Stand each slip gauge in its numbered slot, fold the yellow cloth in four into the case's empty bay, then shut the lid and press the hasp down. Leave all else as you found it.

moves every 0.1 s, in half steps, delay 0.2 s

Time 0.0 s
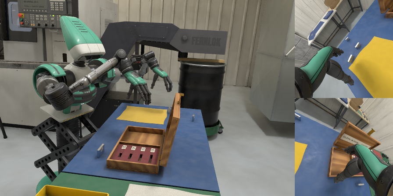C516 R491582526500600500587500450096t515488623i521606624m504606625r487607622l472604602e409574492 L522588617499600499413500549096t515512623i521394624m504394625r488393622l472396602e481589696

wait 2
Ri501500500r500489501l500498501
Ri502500500m501500500r500458494l502476507
Rm502500500r502436467l506446496
Rm502500500r503449447l507439468
Ri501500500r502476456l505460455
Rl501489465
Rl500501483
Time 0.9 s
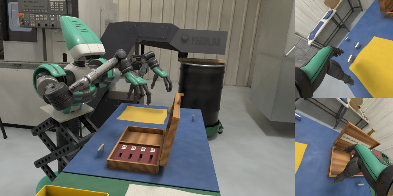C516 R491582526500600500587500450096t515488623i523606624m506606625r490540581l478542587e409574492 L522588617499600499413500549096t515512623i521394624m504394625r487393622l472396602e481589696

Rr500500498l500501494
Rr500501496l501500496
R501502504504498499500
R503504509508498499500r500500498
R504508516512496498500r500500499e495502498
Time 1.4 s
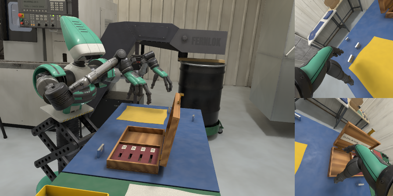C516 R491582526500600500587500450096t515488623i524605624m506606625r490540568l479539560e409574492 L522588617499600499413500549096t515512623i521394624m504394625r488393622l472396602e481589696

R506510521518494498500e492502495
R506510530525492497500e492506495 L498498501
R507512536530492495500e489512493
R507510542536492493500e487512494
R504506547543494495500e485514493
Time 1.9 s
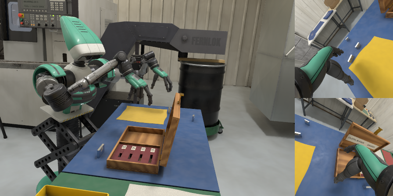C516 R493585532502598517589506455096t515488623i524605624m506606625r490540566l479539559e407576491 L522588617499600499413500549096t515512623i521394624m504394625r488393622l472396602e481589696

R504500552549494495500e485514493
R503494556556494495500e481516490
R501484557563496497500e480518490
R502470552569500496500e478518491
R502456546573504497500e473518491
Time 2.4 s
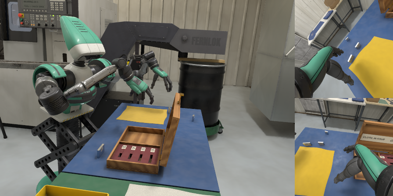C516 R494584548504581559592519467096t515488623i524605624m506606625r490540566l479539559e403580489 L522588617499600499413500549096t515512623i521394624m504394625r488393622l472396602e481589696

R503444537580508499500e473520491
R506432521588512502500e471522491
R510422503591516505500e469520490
R515414482593520505500e469518492
R519412459596524506500e470520494
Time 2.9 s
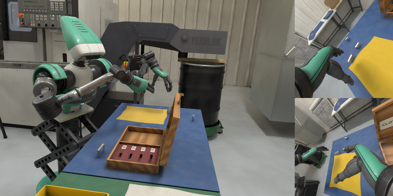C516 R496567559511520597591538482096t515488623i524605624m506606625r490540566l479539559e396584486 L522588617499600499413500549096t515512623i521394624m504394625r488393622l472396602e481589696

R522416437599526509500e473520495
R524424419599528509500e475520496
R525438406599530509500e480520499
R522454396599530509500
R516472392597530510500
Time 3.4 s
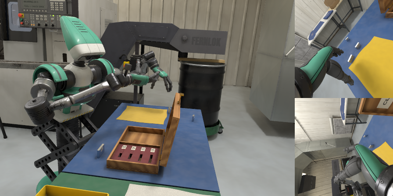C516 R503542543534439572586551503096t515488623i524605624m506606625r490540566l479539559e389589485 L522588617499600499413500549096t515512623i521394624m504394625r487393622l472396602e481589696

R510492392593530511500e492518503
R505512396591530512500e495520504
R499536398592530514500e498520505
R491556403590532514500e498518505
R481580405592534518500e495518504
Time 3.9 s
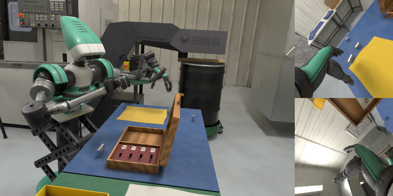C516 R507539511551415489585548524096t515488623i524605624m506606625r490540566l479539559e386594486 L522588617499600499413500549096t515512623i521394624m504394625r488393622l472396602e481589696

R470608405597536522500e490514502
R457636405603538527500e480508499
R445644413603536527500e468498494
R438634429595532523500e461488491
R438612441587528517500e457480488
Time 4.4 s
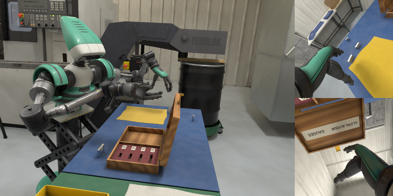C516 R499569481546473416586537535096t515488623i524605624m506606625r490540566l479539559e381597486 L522588617499600499413500549096t515512623i521394624m504394625r488393622l472396602e481589696

R440590452581526511500e455476488
R439570460577528506500e454474491
R439554467573528503500e453472494
R442542474568528501500e454470495
R445530484563528498500e456472497
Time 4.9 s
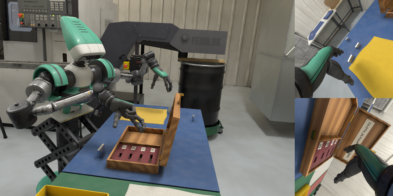C516 R481599467522547415592519534096t515488623i524605624m506606625r490540566l479539559e368590483 L522588617499600499413500549096t515512623i521394624m504394625r488393622l472396602e481589696

R447520489560528495500e458474500
R451510494556528495500e460476502
R456502497552528496500e467476501
R462498501547526496500e469478503
R467492501543524495500
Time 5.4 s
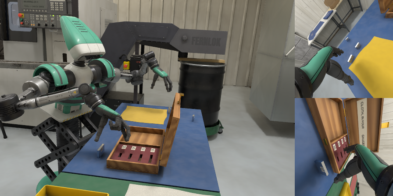C516 R466606465507587451599500514096t515488623i524605624m506606625r490540566l479539559e357583483 L522588617499600499413500549096t515512623i521394624m504394625r487393622l472396602e481589696

R469488503538522495500
R474488503535518496500
R480486503528516496500
R482488504525514497500
R486490503518512498500
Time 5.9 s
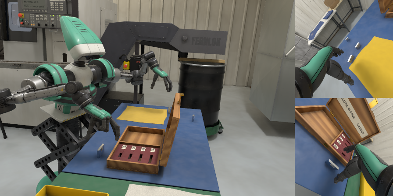C516 R457605467505599485600494492096t515488623i524605624m506606625r490540566l479539559e350579484 L522588617499600499413500549096t515512623i521394624m504394625r488393622l472396602e481589696

R490492502515508499500
R494494500510506498500
R496496501
R498498501
hold
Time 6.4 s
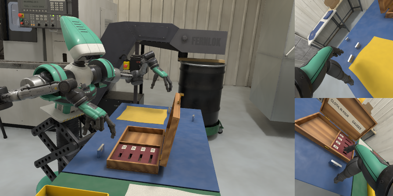C516 R455602468506600499598494482096t515488623i524605624m506606625r490540566l479539559e347577485 L522588617499600499413500549096t515512623i521394624m504394625r488393622l472396602e481589696

hold
R501512502t500502500i500496501m500498500
R501522502t500507501i500490501m500493500
R498524501t500511501i500486501m500488500
R500518500t500514501i500488500m500488500
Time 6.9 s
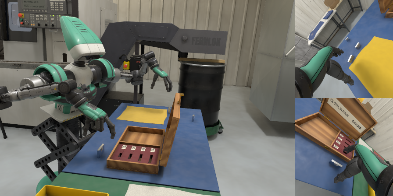C516 R455605468506600499598494483096t515490623i524601625m506604625r490540566l479539559e347577485 L522588617499600499413500549096t515512623i521394624m504394625r488393622l472396602e481589696

Rt500512500i500489500m500488500
R500500500t500511500i500489500m500488500
Rt500513500i500489500m500488500
Rt500513500i500489500m500488500
Rt500511500i500488500m500488500
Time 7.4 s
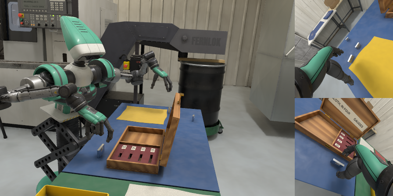C516 R454607468506600499598494483058t515509624i524581626m506584625r490540566l479539559e346577485 L522588617499600499413500549096t515512623i521394624m504394625r488393622l472396602e481589696

R500500500t500510500i500495500m500488500
Rt500508500i500494500m500495500
Rt500503500m500496500
Ri500499500m500499500
R500500500t500505499i500496499m500495499r500500499
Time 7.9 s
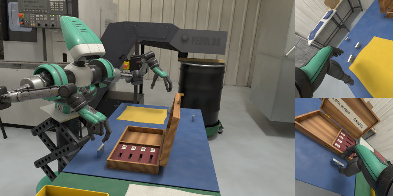C516 R455607468506600499598494483031t515524624i524569626m506571625r490540566l479539559e346577485 L522588617499600499413500549096t515512623i521394624m504394625r488393622l472396602e481589696

R506510498503500501500t500501500i500499500m500499500
R512524493t500507499i500495499m500497499r500500498l500500499
R512534493t500499500i500501500m500501500r500501500l500500501
R508536497r500500501l500500501
R501530497r500500501
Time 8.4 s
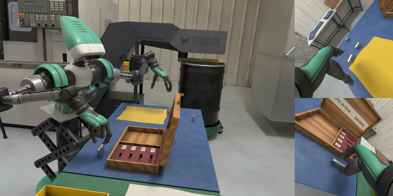C516 R457612467506600500598494483023t515528624i524566625m506567625r490540565l479539559e348579485 L522588617499600499413500549096t515512623i521394624m504394625r487393622l472396602e481589696

R499522498
R498514501
hold
R500500500
hold
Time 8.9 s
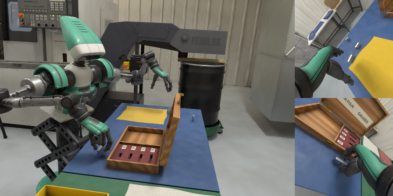C516 R457617467506600500598494483028t515525624i524568625m506568625r490540566l479539560e348580485 L522588617499600499413500549096t515512623i521394624m504394625r488393622l472396602e481589696

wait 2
Li501500500r500516501l500505502
Li502500500m501500500r500543492l502529507
Li502500500m502500500r502562465l506558491
Lr503548448l507559463
Ll505533455
Ll501507468
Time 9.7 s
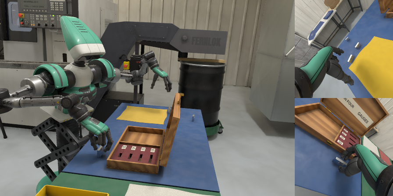C516 R457617467506600500598494483028t515525624i524568625m506568625r490540566l479539560e348580485 L522588617499600499413500549096t515512623i523394624m505394625r488450601l475442604e481589696

Ll500499489
Rt500501500i500499500m500499500 Lt500499500i501505501m500502500r500500495l500500495
Rt500504500i500496500m500496500 Lt500493501i501510501m500507500
Lt500489501i500514501m500512500
Rt500504500i500496500m500496500 Lt500486501i500512500m500512500
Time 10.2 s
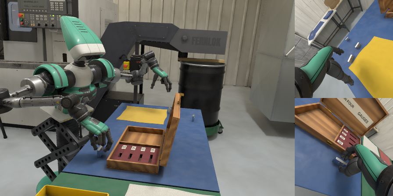C516 R457617467506600500598494483027t515526624i524567625m506568625r490540566l479539560e348580485 L522588617499600499413500549096t515511623i524398625m506395625r490460568l479461561e481589696

Rt500503500i500496500m500496500 Lt500487500i500511500m500512500
Rt500503500i500496500m500496500 Lt500488500i500511500m500512500
Rt500503500i500496500m500496500 Lt500487500i500512500m500512500
Rt500503500i500495500m500496500 Lt500487500i500512500m500512500
Rt500503500i500495500m500496500 Lt500489500i500512500m500512500
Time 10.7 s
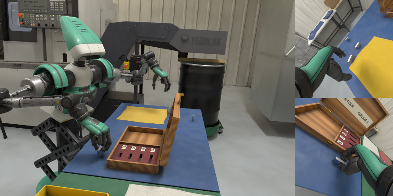C516 R457617467506600500598494483015t515531624i524561625m506561625r490540566l479539560e348580485 L522588617499600499413500549061t515492624i524417626m506414625r490460566l479461560e481589696

Rt500503500i500495500m500496500 Lt500490500i500505500m500512500
Rt500503500i500495500m500496500 Lt500492500i500505500m500505500
Rt500499500i499500500m500496500 Lt500497500m500504500
Rt500503499i499498499m500499499 Lt500501500i500501500m500501500
Rt501509497i499496498m500498498r500500498l500500498 Lt500496499i500504499m500505499l500500499
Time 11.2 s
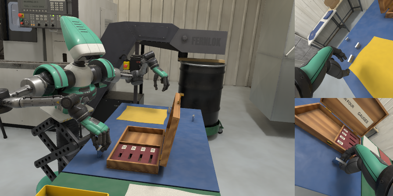C516 R457617467506600500598494483007t515534624i524555626m506556625r490540566l479539560e348580485 L522588617499600499413500549031t515476624i524430626m506429625r490460566l479461560e481589696

Rt501515495i499493497m500496497r500500497l501500497 Lt500499500i500501500m500501500
Rt501516495i499492497m500494497 Lt500493499i500504499m500503499r500499499
Rr500500497l501501497 L500500500t500500501i500499500m501499500r500499500
R500480500r500500497 L510504492t500501500
R500458500l500500498 L523510481499498498500r500500501
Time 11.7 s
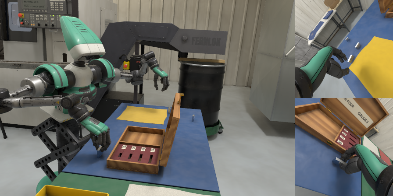C516 R457617467506600500598495483004t515536624i524555625m506555625r490540563l479539557e348580485 L522588617499600499413500549024t515473624i524434625m506433625r490460565l478461559e481589696

R500440500t502514495r500500497l500500498 L542516468499494498500
R500434500 L556522456499492498500
R500442500r500501497l500501498 L566528446499492496500
R500460500500500500500 L572532440499492496500
R500478500e504492499 L576532439499492496500
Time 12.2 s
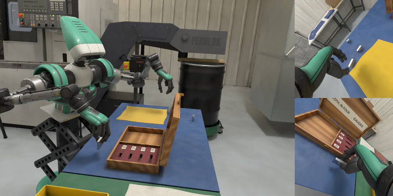C516 R457604467506600500598494483004t515536624i524555625m507556625r490540559l479540554e350579484 L532592608500600499411501545028t515475624i524432625m507432625r490460566l478461559e487593684

Rr500501498l500501498 L576532439499492496500
L576532439498492494500
L576532439498492494500
Rr499501499 L571528444498492494500
L563526450498492494500
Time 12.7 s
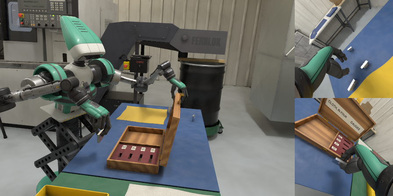C516 R457601467506600500598494482004t516536624i524555625m507556625r490541557l478541551e351578484 L553601592503600499408503538028t515475624i524432625m507432625r490460566l478461559e493596665

L550522461499494496500
L537514472499496496500
L523508481
L513506489499498498500
L508502497
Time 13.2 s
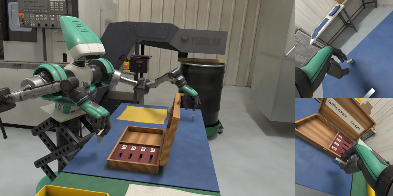C516 R457601467506600500598494482004t516536624i524555625m507556625r490542556l478542551e351578484 L567607580505600498406505533028t515475624i524432625m507432625r490460566l478461559e495595652

hold
L500498500
hold
L500500500
L502510499
L503522497
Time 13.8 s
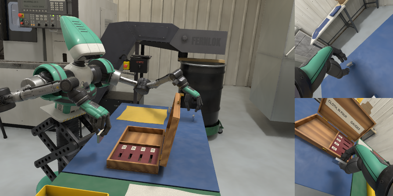C516 R457601467506600500598494482004t516536624i524555625m507556625r490542556l478542551e351578484 L569607579505600498406506533028t515475624i524432625m507432625r490460566l478461559e495594651

L505530496
L507532495
L505528496499502498500
L503520497
L502510499
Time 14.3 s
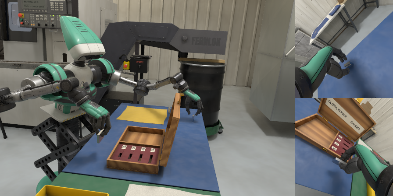C516 R457601467506600500598494482004t516536624i524555625m507556625r490542556l478542551e351578484 L570614578505600498406506533028t515475624i524432625m507432625r490460566l478461559e494597651

L500504500
Rt503514495r500501500
hold
hold
hold
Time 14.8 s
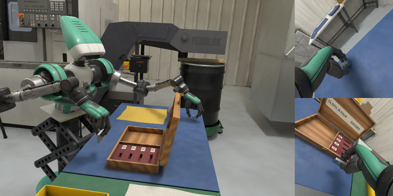C516 R457601467506600500598494482004t516536624i524555625m507556625r490542556l478542551e351578484 L570616578506600498406507533028t515475624i524432625m507432625r490460566l478461559e494598651

L501498502
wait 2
Lt500499500i500501500m500501500
Lt500495500i500504500m500504500
hold
Li500504500m500504500
Lt500496500i500504500m500504500
Li500504500m500504500
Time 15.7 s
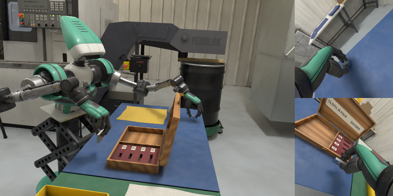C516 R457601467506600500598494482004t516536624i524555625m507556625r490543556l478542551e351578484 L571616578506600498406507533019t515470624i524436625m507436625r490460566l478461559e494598651

Lt500497500i500504500m500504500
Lt500497500i500504500m500504500
Lt500496500i500504500m500504500
Li500504500m500504500
Lt500496500i500505500m500505500
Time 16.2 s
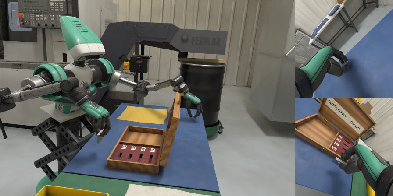C516 R457601467506600500598494482004t516536624i524555625m507556625r490543556l478542551e351578484 L571616578506600498406507533009t515466624i524442625m507442625r490460566l478461559e494598651

Lt500499500i500501500m499500500
Lt500493498i499502499m499502499r500500499
Lt501486495i498505497m499504497r500500497l501500497
L500496500t501484494i498507497m500507496
L498478501t502486495r500500497
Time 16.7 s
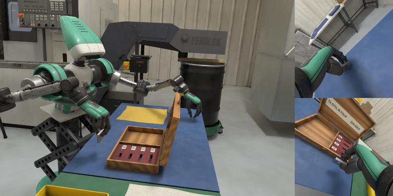C516 R457601467506600500598494482004t516536624i524555625m507556625r490543556l478542551e351578484 L571616578506600498406507533005t515464624i524444625m506443625r490460565l479461559e494598651

L497456499t502486495i499508497m500508497r500500497l501499497e508476497
L482436492
L461426480t501486495r500500497
L435444466501500502500r499500497l500500498
L413472455502500506500
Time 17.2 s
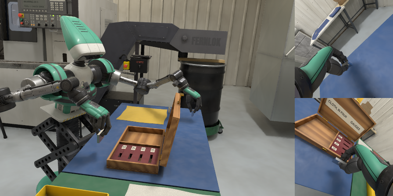C516 R457601467506600500598494482004t516536624i524555625m507556625r490543556l478542551e351578484 L566604576506600498406507533004t516463624i524444625m507444625r491460561l479460554e495593649

L405492449503500508500r500499497l500500498
L403498448502500506500
L401500449502500506500
L401500449502500506500r499499499l500499499e497504467
L401498449500500506500
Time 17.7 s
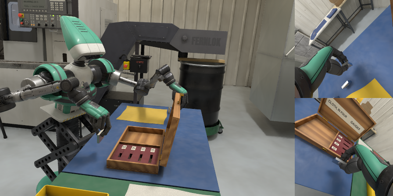C516 R457601467506600500598494482004t516536624i524555625m507556625r490543556l478542551e351578484 L541601563502600500406502533004t516463624i524444625m507444625r491459557l479460552e494595643

L401498449500500506500
L403498448502502506500r500499499l500499500
L403498448502502506500
L403496450502500506500e485490448
L401498451502500506500e493470456
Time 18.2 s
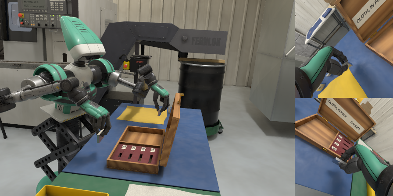C516 R457601467506600500598494482004t516536624i524555625m507556625r490543556l478542551e351578484 L514601549498600501406498534004t516463624i524444625m507444625r490458556l478458551e492596630

L403498450500500506500e496454459
L406498451500500506500e496448459
L417498458502500506500e495448462
L432498465e492454467
L453498475499502504500e492466477
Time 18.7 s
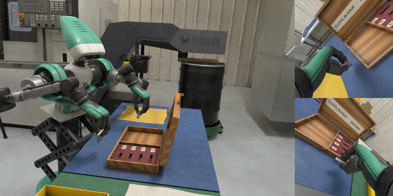C516 R457601467506600500598494482004t516536624i524555625m507556625r490543556l478542551e351578484 L489601536494600503406493533004t516463624i524444625m507444625r490458556l478458551e490585619

L469498486e495478487
L481498494e497484492
L487498494e498486494
L492498495e499490496
hold
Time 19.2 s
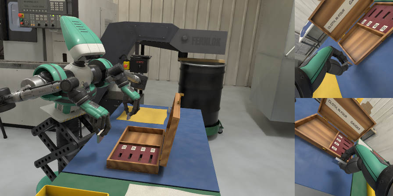C516 R457601467506600500598494482004t516536624i524555625m507556625r490543556l478542551e351578484 L480601531492600503406492534004t516463624i524444625m507444625r490458556l478458551e488578615

hold
hold
hold
B501496501
B503488504
B505479507
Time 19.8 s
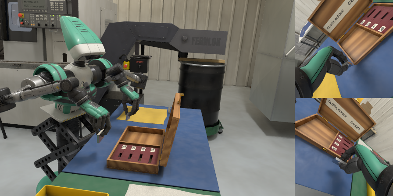C516 R457601466506600499598494483004t516536624i524555625m507556625r490543556l478542551e351578483 L480601531492600502406492534004t516463624i524444625m507444625r490458556l478458551e488578614

L498500494 B508469509
B510460512
B512453515
B513447517
B515442518
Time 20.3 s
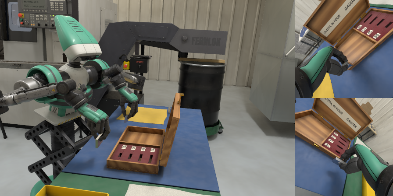C516 R458601451506600500599494486004t516536624i524555625m507556625r490543556l478542551e351578464 L478601517492600502405492530004t516463624i524444625m507444625r490458556l478458551e483578601

B516438519
B517436520
Li498507498m499508496 B517435521
B517435520
B516437519
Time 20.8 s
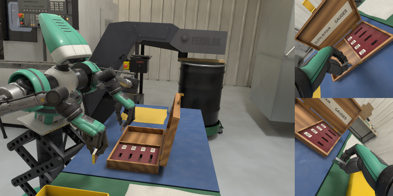C516 R461601423506600500600494494004t516536624i524555625m507556625r490543556l478542551e354578428 L477601490492600502403492523004t516463624i524444625m507444625r490458556l478458551e476578574

B515441519
B514446517
B513451515
B511459513
B508467511
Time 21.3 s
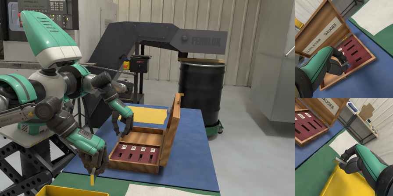C516 R466601397506600501600494501004t516536624i524555625m507556625r490543556l478542551e359578396 L477601465492600501402492516004t516463624i523444625m507444625r490458556l478458551e470578549

B506476507
B503485504
hold
hold
hold
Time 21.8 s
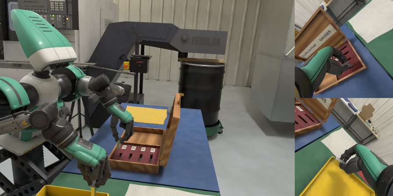C516 R468601388506600501600494503004t516536624i524555625m507556625r490543556l478542551e361578384 L477601456492600501401492514004t516463624i523444625m507444625r490458556l478458551e468578540

hold
Ri497491496
hold
hold
hold
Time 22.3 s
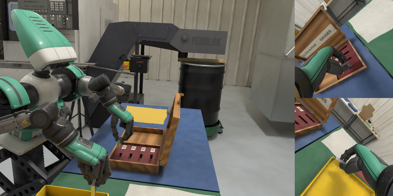C516 R468601389506600501600494503004t516536624i523555625m507555625r490543556l478542551e361578384 L477601456492600501401492514004t516463624i523444625m507444625r490458556l478458551e468578540

L501500497508500499500e498480488
L502502495516500498500e495462481
L504504492521500499500e490454474
L504506494523500498500e487456471
L507516495514500497500e491468482
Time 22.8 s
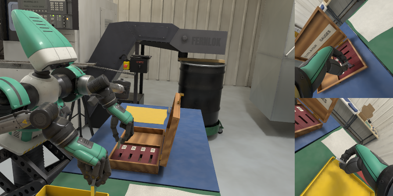C516 R468601389506600501600494503004t516536624i523555625m507555625r490543556l478542551e361578384 L478601456492599511401491513004t516463624i523444625m507444625r490458556l478458551e467572537

L508524497e497482499
L506520500e500486506
Ri499492497 L503512503500500500500e500486506
L501508502e501492502
L500506500e500494500
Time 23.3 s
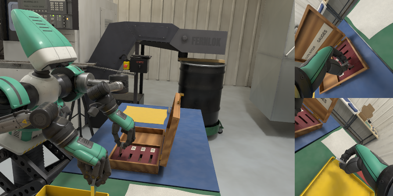C516 R468601389506600501600494503004t516536624i523555625m507555625r490543556l478542551e361578384 L480606455493598518401491512004t516463624i523444625m507444625r490458556l478458551e466566535

Le500496500
hold
hold
hold
L495500508e502496506
L490502514e504488516
